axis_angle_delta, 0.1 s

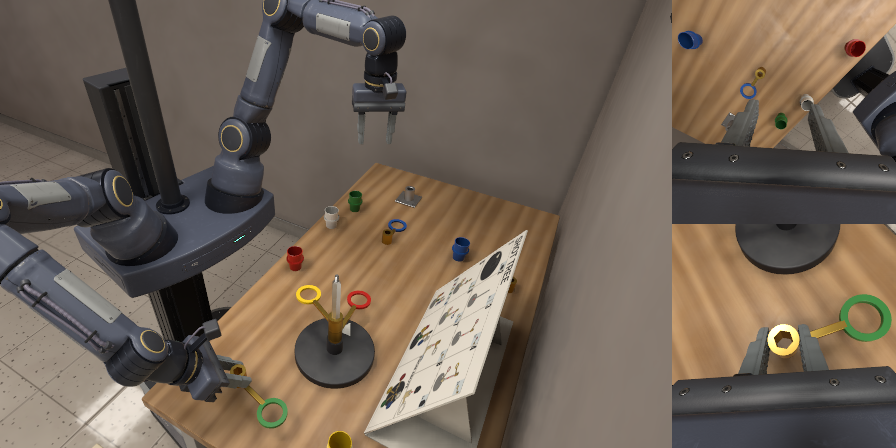R 504 -199 66, 18 64 -74, 96 -28 -1, 30. L 422 301 357, 0 0 -100, -70 -71 0, 54. Base. Camera 956 -454 816, -51 60 -61, 75 66 2

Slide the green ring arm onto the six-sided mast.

right position: 0.2 0.3 1.2; rotation: 0.01 0.03 -1.00 2.5; gripper: 2.2
left position: 0.0 0.0 0.0; rotation: 0.79 -0.47 -0.39 0.1
base: 0.0 0.0 0.0
